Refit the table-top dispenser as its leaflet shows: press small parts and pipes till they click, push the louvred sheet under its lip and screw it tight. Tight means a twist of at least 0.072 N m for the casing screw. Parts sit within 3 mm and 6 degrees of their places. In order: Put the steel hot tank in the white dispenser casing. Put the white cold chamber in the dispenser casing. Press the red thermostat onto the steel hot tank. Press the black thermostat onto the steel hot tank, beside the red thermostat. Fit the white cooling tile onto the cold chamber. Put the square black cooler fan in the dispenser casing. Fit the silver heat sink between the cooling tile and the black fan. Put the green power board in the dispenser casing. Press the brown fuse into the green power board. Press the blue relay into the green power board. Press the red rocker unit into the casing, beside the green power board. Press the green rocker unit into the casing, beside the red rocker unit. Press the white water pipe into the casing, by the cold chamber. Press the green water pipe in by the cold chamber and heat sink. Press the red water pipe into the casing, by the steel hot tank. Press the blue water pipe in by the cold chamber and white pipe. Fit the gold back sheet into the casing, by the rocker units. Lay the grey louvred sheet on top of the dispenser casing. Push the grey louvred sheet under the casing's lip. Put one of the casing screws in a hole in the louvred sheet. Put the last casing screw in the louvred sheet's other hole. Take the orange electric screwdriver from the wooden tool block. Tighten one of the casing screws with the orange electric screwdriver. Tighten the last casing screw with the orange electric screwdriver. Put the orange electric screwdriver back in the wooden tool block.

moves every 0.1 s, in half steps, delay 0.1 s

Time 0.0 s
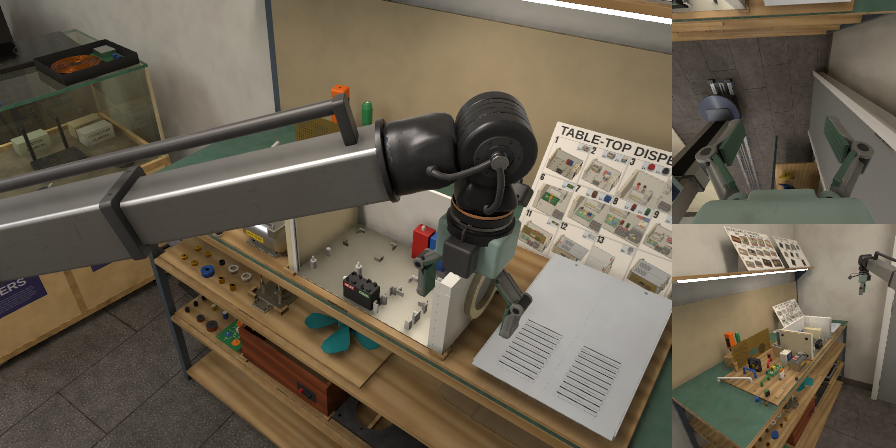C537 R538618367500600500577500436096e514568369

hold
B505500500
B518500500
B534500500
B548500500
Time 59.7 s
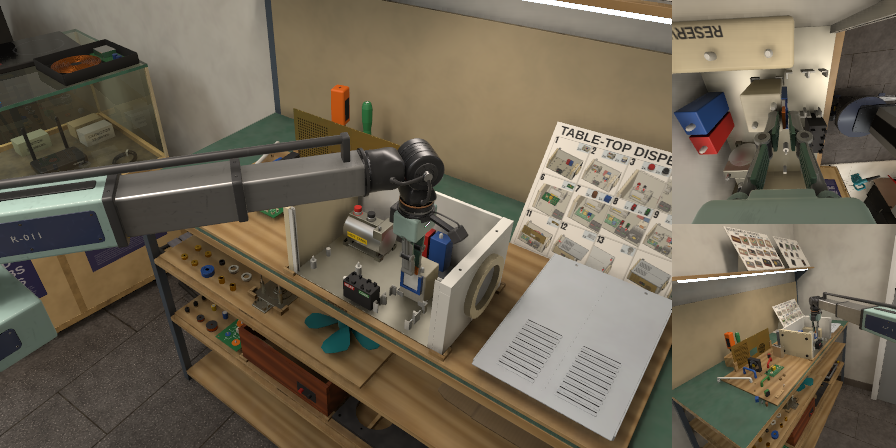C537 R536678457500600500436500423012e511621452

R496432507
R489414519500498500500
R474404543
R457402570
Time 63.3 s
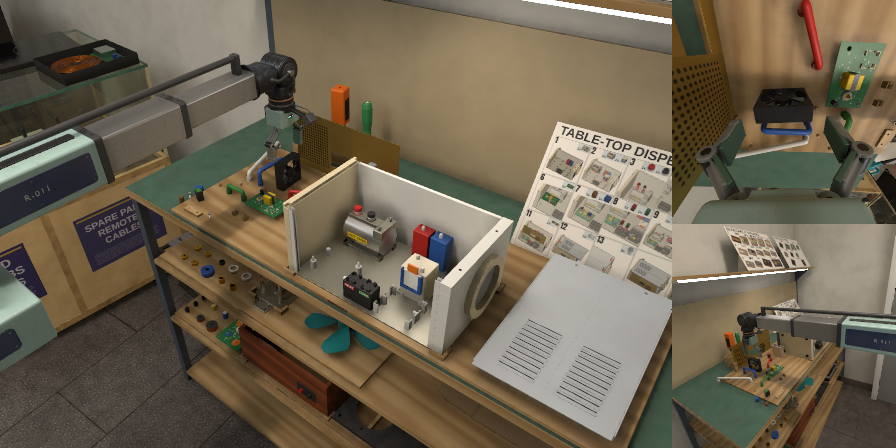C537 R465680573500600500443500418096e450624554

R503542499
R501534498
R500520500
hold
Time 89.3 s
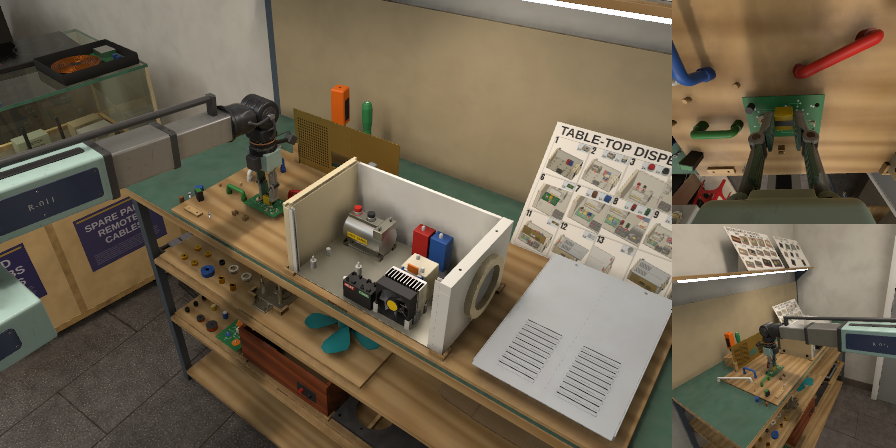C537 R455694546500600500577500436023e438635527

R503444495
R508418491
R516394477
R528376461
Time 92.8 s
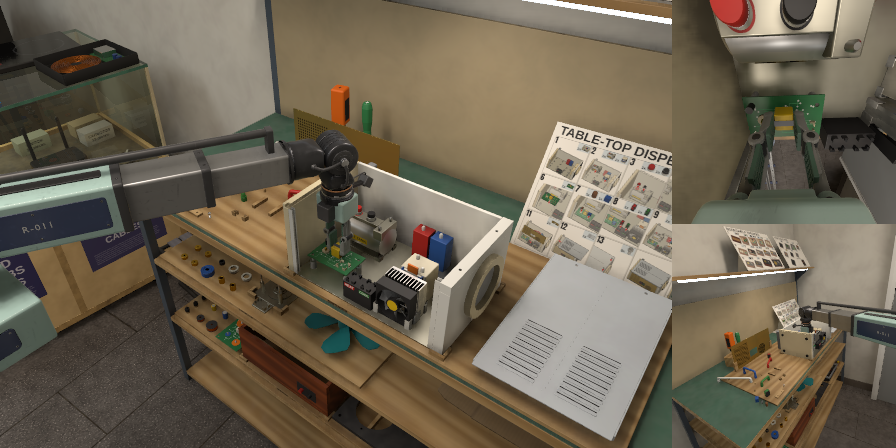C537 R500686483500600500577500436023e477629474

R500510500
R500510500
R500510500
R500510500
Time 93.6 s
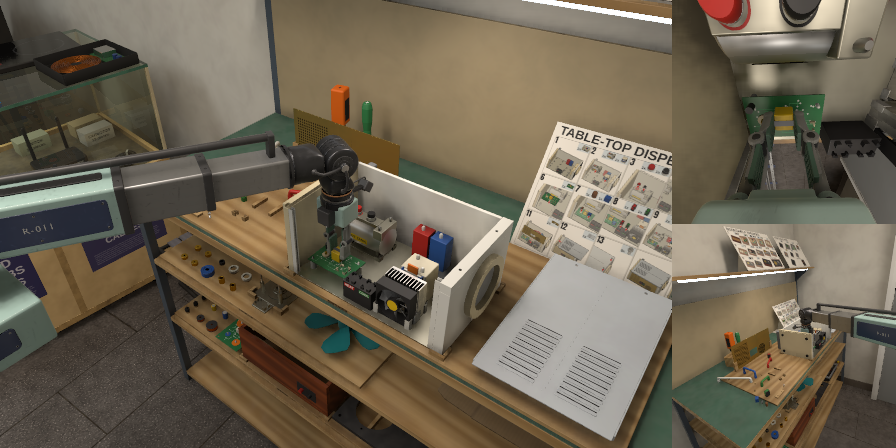C537 R500690483500600500577500436023e477632474

R500506500
R500506500
R500510500
R500500500
hold
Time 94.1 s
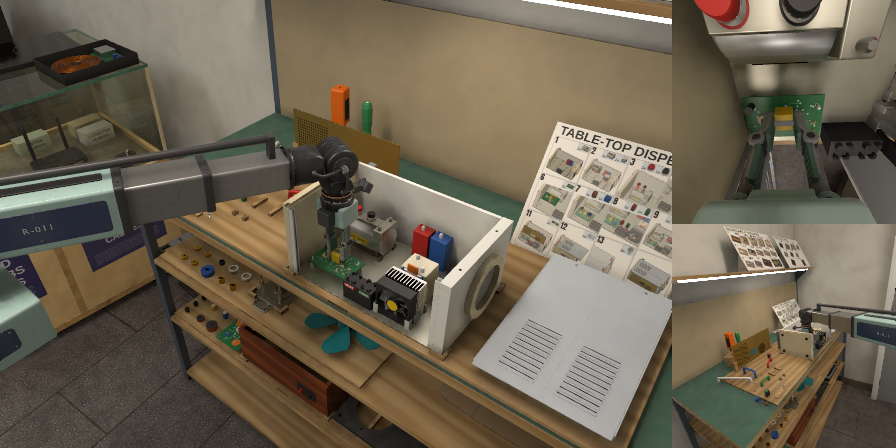C537 R500690483500600500577500436023e477632474

hold
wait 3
R500500500500500500510
R500500500500500500507
hold
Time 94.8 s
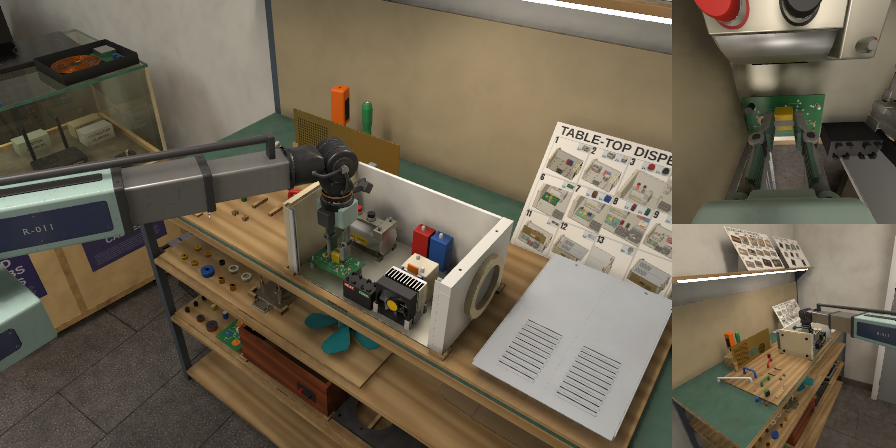C537 R500690483500600500577500436030e477632474

hold
hold
hold
R500482500
R500462500
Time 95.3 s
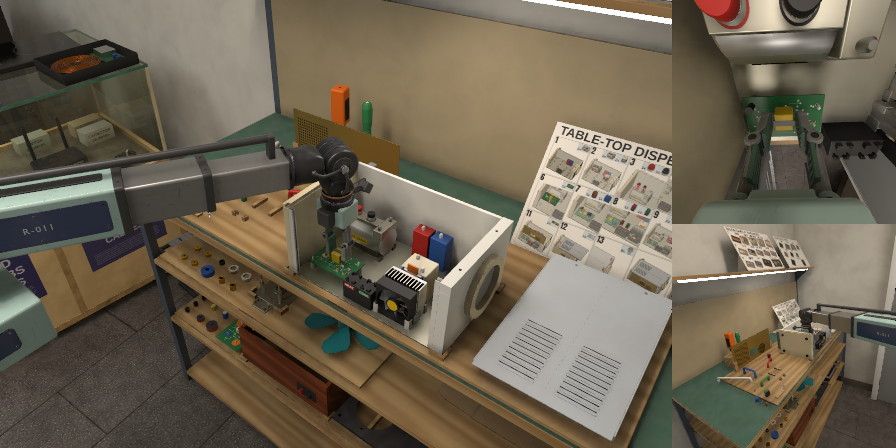C537 R500690483500600500577500436030e477632474

R500432500500502500500
R500412500500504500500
R500388500501506498500
R500368500501508498500
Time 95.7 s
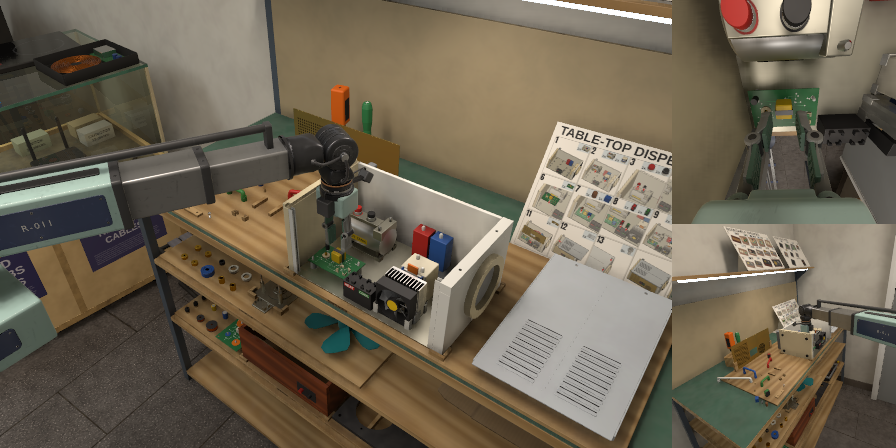C537 R500679483500600500576500436030e476621474

R496352502504508498500
R490346508504510498500
R474348519504512498500
R454358533504514498500
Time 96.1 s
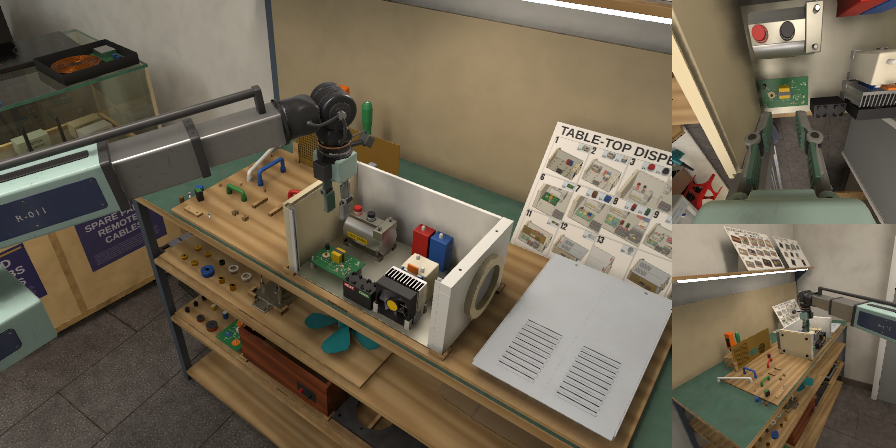C537 R499656484502600502573500432030e474600474

R423390554504514498500
R398430571505514496493
R379480583503514495500
R373518589503516495500
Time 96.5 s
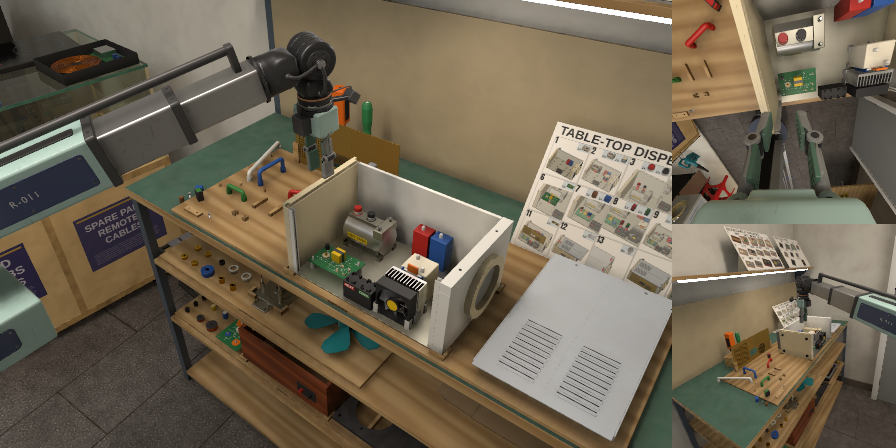C537 R489639491504600504568500427030e465588478

R374546587505516496500
R377560586505516496500
R378566585505516496500
R379568583505516496500
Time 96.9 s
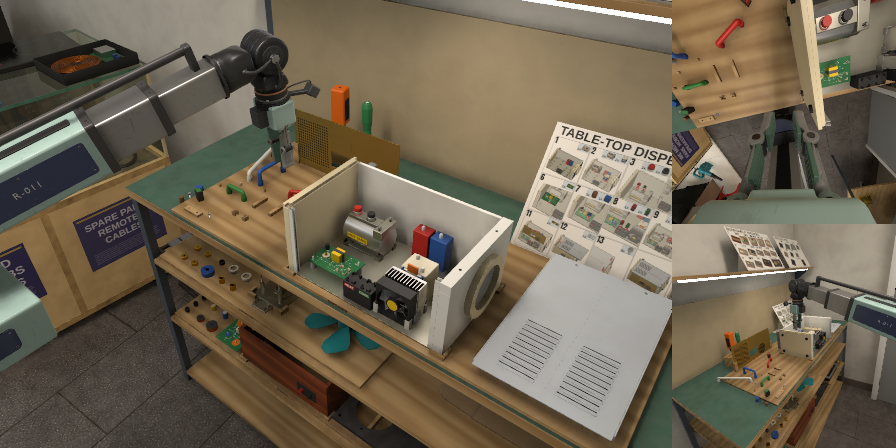C537 R467645507508600505561499421023e440595491

R379570583505516496500
R379570583505516496500
R379570583505516496500
R379568583505516496500
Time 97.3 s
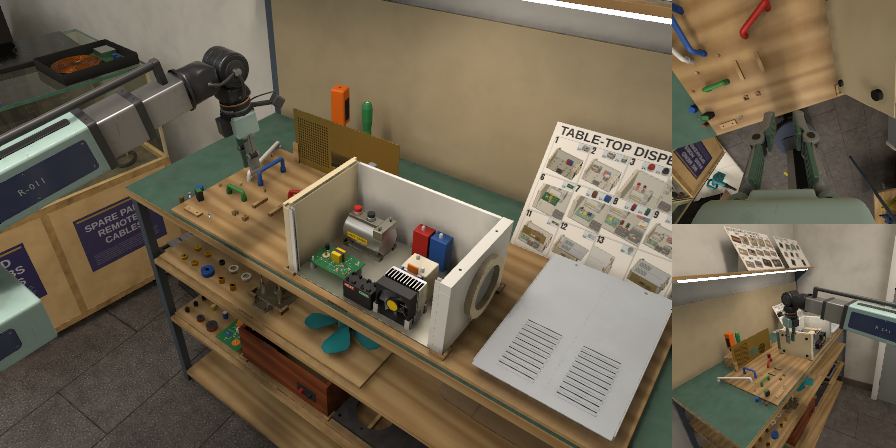C537 R447657520511599506553499415023e421605501

R379568583503516495500
R381568584503514495500
R381570584503514495500
R381570584505514496500
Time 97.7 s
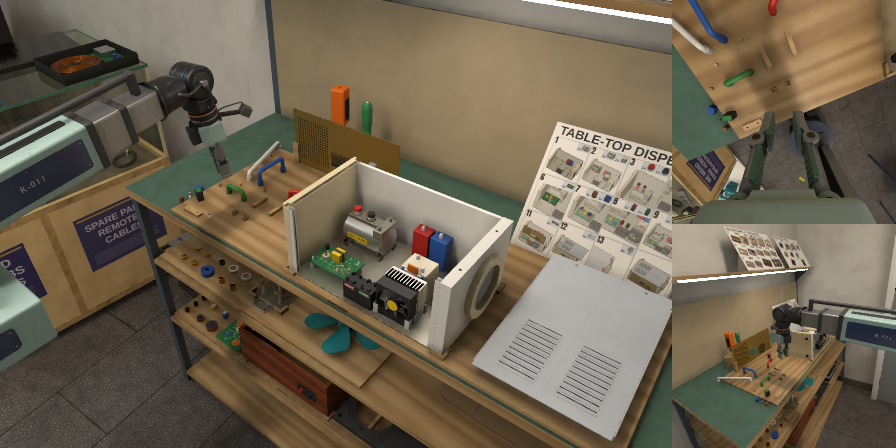C537 R430666532514599507546499411023e407613508

R380572581505512496500
R383572581504512498500
R391570574502510497500
R403566567501508498500
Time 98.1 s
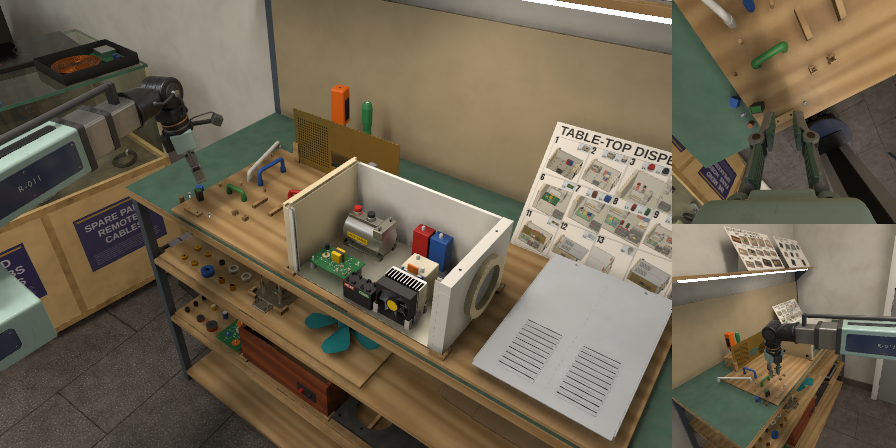C537 R411678545518598507540500408023e389623519

R420560554501506498500
R437554541
R459546529
R475536518502502501500
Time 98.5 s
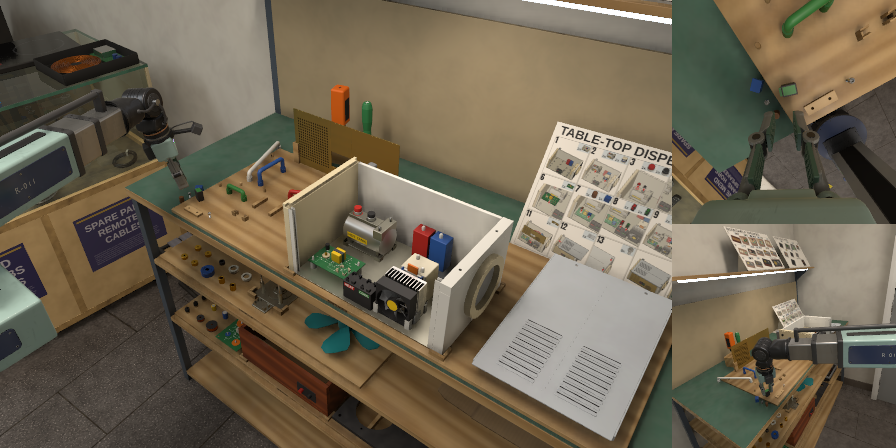C537 R396688555520598507536499407023e377631528

R489522507
R496510502
hold
hold
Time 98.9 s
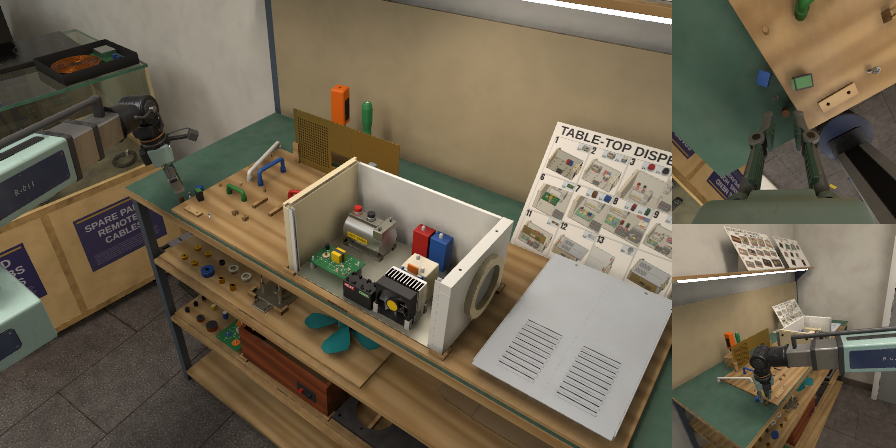C537 R393693557519598507535500406023e374635530

hold
R500512500499512502500
R499524497499524506500
R499534497499526506500
R501536498499520506500
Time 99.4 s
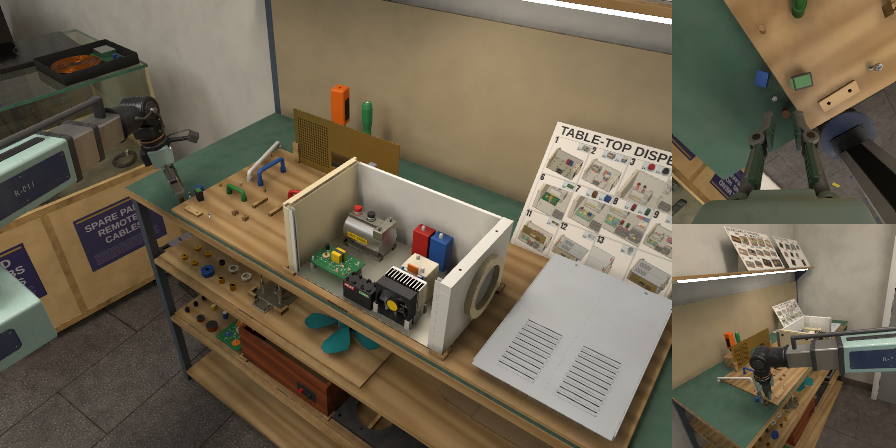C537 R393695557519598506530500405023e375636530

R501526498
hold
hold
hold
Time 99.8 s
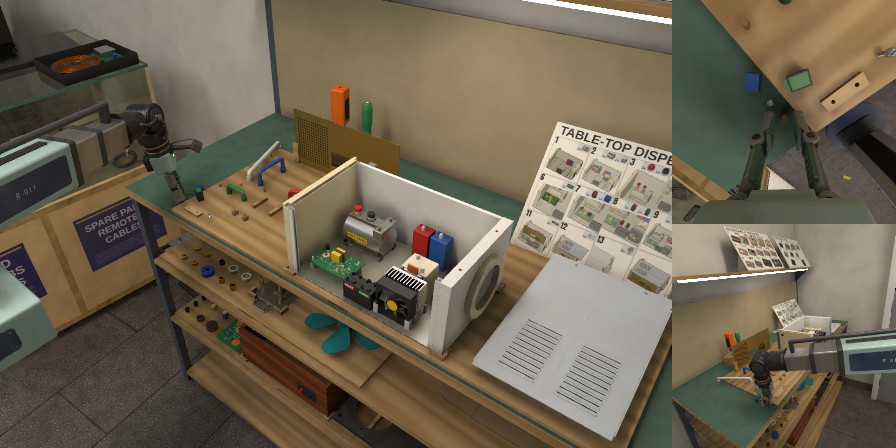C537 R393699557517599504522500402023e376640531

hold
R500500500500500500477
hold
hold
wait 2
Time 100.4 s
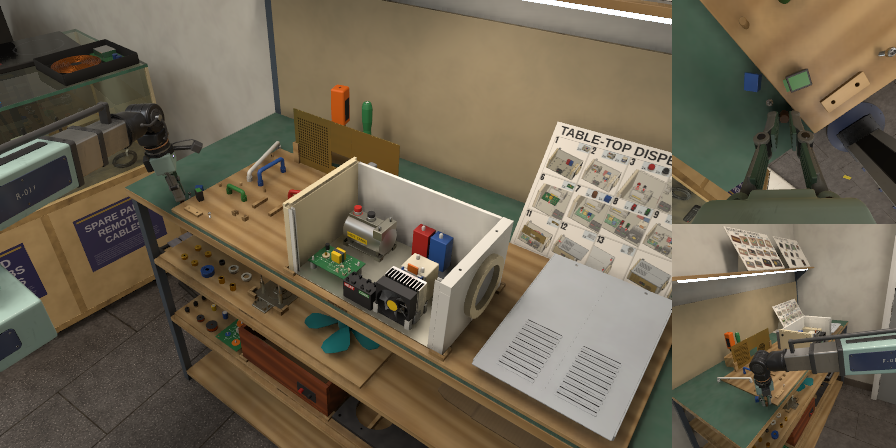C537 R393699557517599504522500402011e376640531

hold
R502500501
R503478499
R510450495500494500500
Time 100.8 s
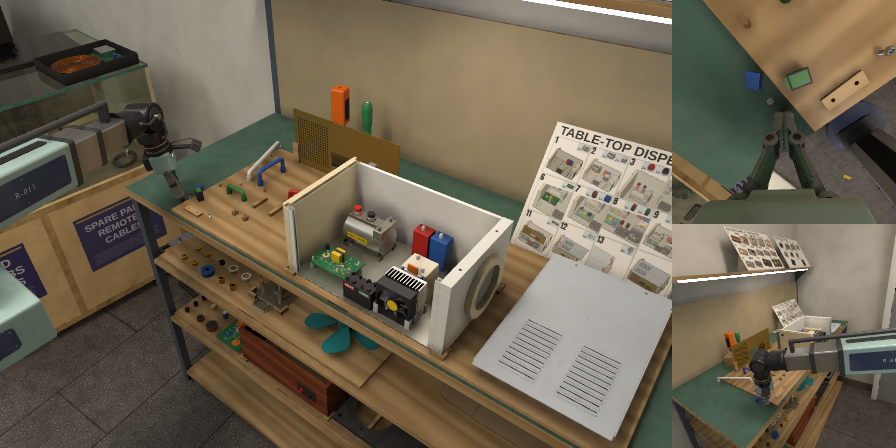C537 R393698557516599504522500402000e376639531

R519422488500488500500
R538404472500478500500
R550412465500474500500
R538442472
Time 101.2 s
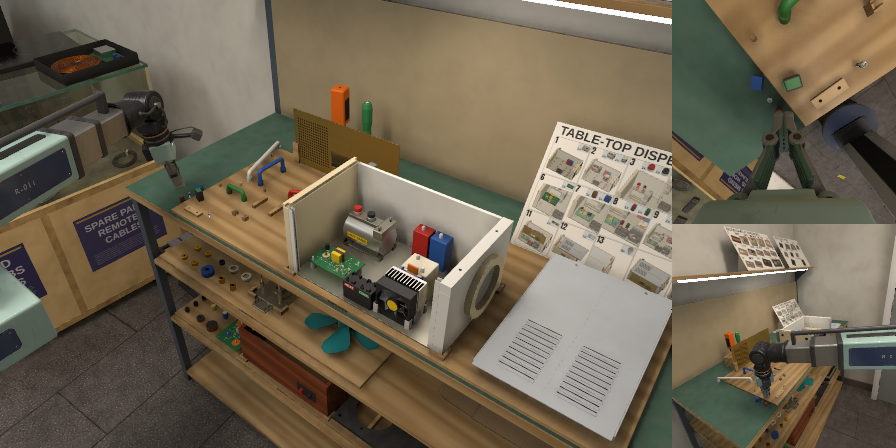C537 R396688555516599505527500404000e378631529

R521472485
hold
hold
R491508506502504497500
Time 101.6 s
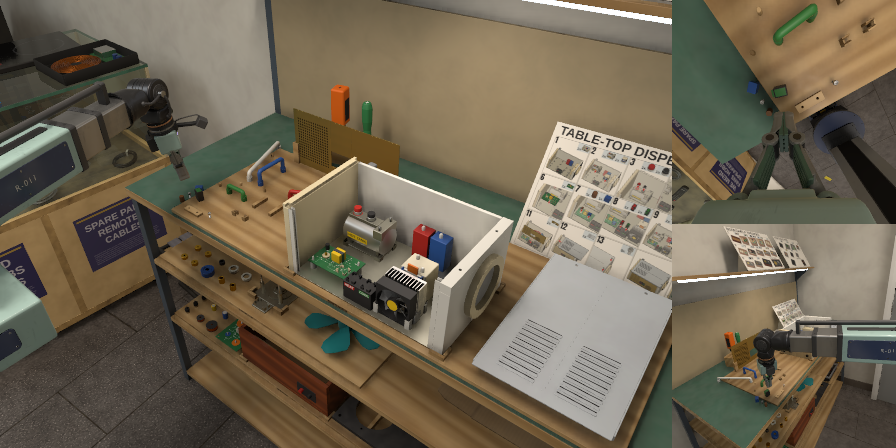C537 R401681552516599506535500406000e382625525

R482518515502510492520
R469532523505520484500
R463542529505528477500
R467546527506532475500
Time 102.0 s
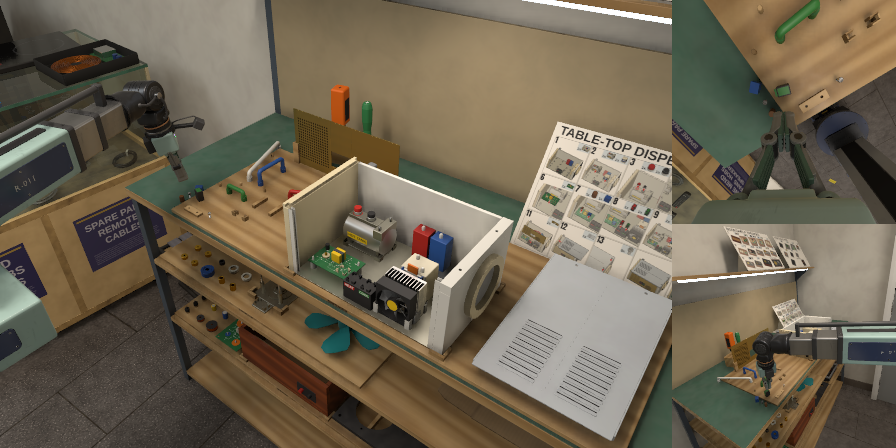C537 R398684554521598507529500404018e376629528

R472548523505528477500
R484540514502520485500
R490532508502510492500
hold
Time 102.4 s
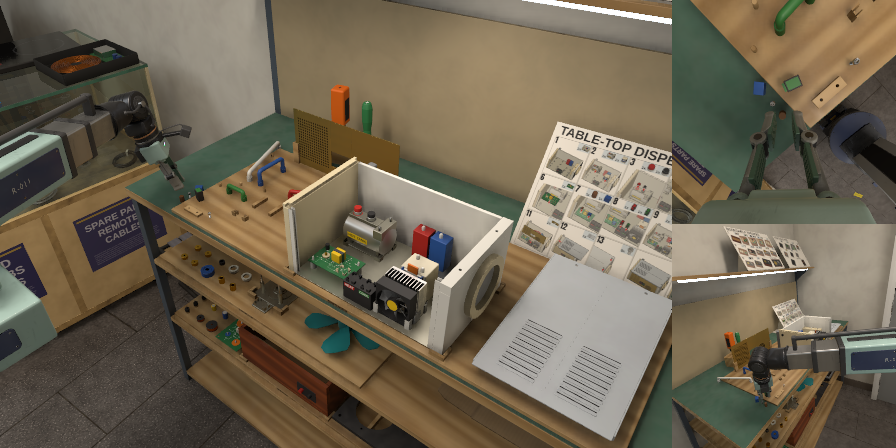C537 R394691558533594504514500401020e368636531

hold
R500502500500500500500
hold
hold
R500518500
